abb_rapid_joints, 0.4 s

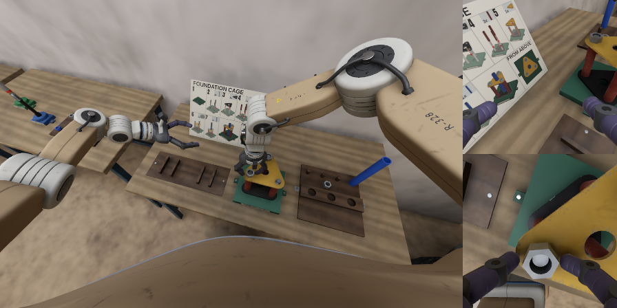R joints 88 -1 -128 80 -52 4 -96, 376 -103 177, 0 0 -100, -2 -100 0, 38, tips 0 -28 146, 0 27 146. L joints 49 18 -31 39 -68 5 95, 522 109 252, 25 -83 -50, -96 -28 0, 83, tips 0 50 146, 0 -50 146. Torso joints 729. Base. Head -5 57. Camera 87 -5 773, 54 -5 -84, -9 -100 0
T_ROB_R: MoveAbsJ [88.1,-1.0,-128.3,79.8,-52.1,4.4,-95.8], vmax, fine, tool0;
T_ROB_R: g_MoveTo 38.4;
T_ROB_R: Set_thumb [0.0,-27.9,146.3];
T_ROB_R: Set_index [0.0,27.0,146.4];
T_ROB_L: MoveAbsJ [49.1,17.8,-30.9,38.7,-68.1,5.1,94.7], vmax, fine, tool0;
T_ROB_L: g_MoveTo 82.9;
T_ROB_L: Set_thumb [0.0,50.0,146.0];
T_ROB_L: Set_index [0.0,-49.5,146.2];
Set_torso [729.4];
Set_base [0.0,0.0,0.0];
Set_head [-5.0,57.1];

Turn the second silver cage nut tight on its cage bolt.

T_ROB_R: MoveAbsJ [89.1,-1.8,-130.3,80.0,-50.2,5.5,-130.6], vmax, fine, tool0;
T_ROB_R: g_MoveTo 26.7;
T_ROB_R: Set_thumb [0.0,-20.7,146.3];
T_ROB_R: Set_index [0.0,22.0,146.4];
T_ROB_L: MoveAbsJ [49.1,17.8,-30.9,38.5,-68.1,5.1,94.6], vmax, fine, tool0;
T_ROB_L: Set_thumb [0.0,50.1,146.0];
T_ROB_L: Set_index [0.0,-49.7,146.2];
Set_base [0.0,0.1,0.0];
Set_head [-5.1,57.0];
